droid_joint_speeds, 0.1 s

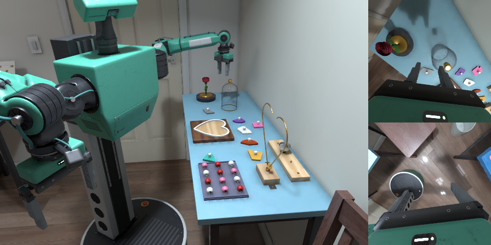R joints 21 126 -21 129 119 -73 22, 344 -463 285, 0 0 -100, 0 -100 0, 110. L joints 92 123 -83 103 90 -98 50, 206 741 215, 0 1 -100, 94 -35 -1, 48. Torso joints 593. Base. Camera 760 -679 654, -46 77 -45, 87 49 -5

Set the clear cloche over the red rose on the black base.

[0.00, -0.01, -0.02, 0.01, -0.01, 0.01, 0.00, 0.00, -0.03, -0.25, 0.01, 0.06, 0.03, 0.01, 0.32, 0.57, 0.006, 0.000, 0.000, 0.00]
